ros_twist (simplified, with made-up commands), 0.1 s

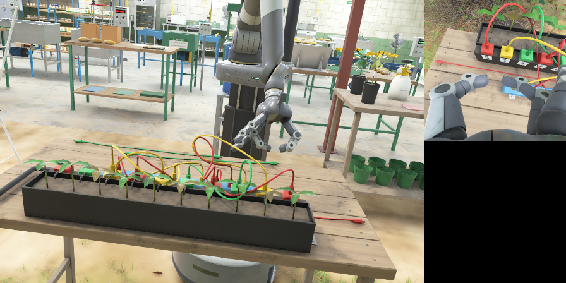R 590 312 180, 62 30 -73, 44 -90 0, 25, tips 0 -25 157, 30 124 157, 0 23 160, -30 123 158. Base. Camera 1640 534 572, -87 -36 -34, -41 91 9

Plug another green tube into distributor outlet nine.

twist: {linear: {x: -0.081, y: -0.029, z: -0.002}, angular: {x: -0.16, y: 0.25, z: 0.66}}
gripper: {position: 0.025}
thumb: {thumb_x: 0.000, thumb_y: 0.000, thumb_z: 0.000}
index: {index_x: 0.000, index_y: 0.000, index_z: 0.000}
middle: {middle_x: 0.000, middle_y: 0.000, middle_z: 0.000}
ring: {ring_x: 0.000, ring_y: 0.000, ring_z: 0.000}
cmd_vel: {linear: {x: 0.000, y: 0.000}, angular: {z: 0.00}}
